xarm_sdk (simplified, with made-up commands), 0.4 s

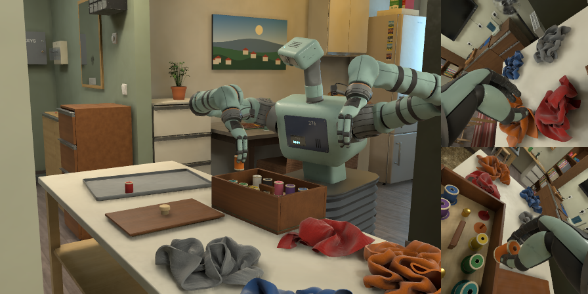R 560 63 178, -1 1 -100, 55 84 0, 21, tips 13 23 104, 18 56 105, 4 57 105. L 520 387 261, 0 0 -100, -96 -28 0, 21, tips 12 -23 104, 18 -56 105, 3 -56 105. Base. Camera 1515 947 442, -69 -70 -17, -71 70 0
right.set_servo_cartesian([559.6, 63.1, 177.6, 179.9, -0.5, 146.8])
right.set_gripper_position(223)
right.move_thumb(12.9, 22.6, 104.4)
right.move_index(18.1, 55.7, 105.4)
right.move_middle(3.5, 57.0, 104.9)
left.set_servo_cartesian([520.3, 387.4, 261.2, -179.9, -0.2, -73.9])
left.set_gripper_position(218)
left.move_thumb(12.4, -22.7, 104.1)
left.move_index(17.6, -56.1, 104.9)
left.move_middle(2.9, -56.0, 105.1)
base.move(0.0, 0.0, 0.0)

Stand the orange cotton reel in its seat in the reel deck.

right.set_servo_cartesian([550.4, 147.0, 142.2, 179.3, 0.0, 149.6])
right.set_gripper_position(71)
right.move_thumb(13.7, 36.2, 100.6)
right.move_index(17.6, 46.9, 102.7)
right.move_middle(4.0, 52.8, 103.2)
left.set_servo_cartesian([520.3, 387.3, 261.3, -179.9, -0.2, -73.9])
left.set_gripper_position(222)
left.move_thumb(12.8, -23.1, 104.0)
